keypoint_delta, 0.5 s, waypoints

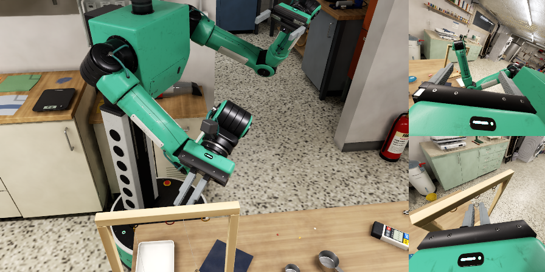R -43 489 411, -49 49 -72, -87 -23 44, 12. L 213 306 935, -64 8 -76, -76 -22 61, 110. Camera 905, 0 61 79, 100 0 0

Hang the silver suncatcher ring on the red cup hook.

R491510481498497501506500497 L500500500500500500500500500
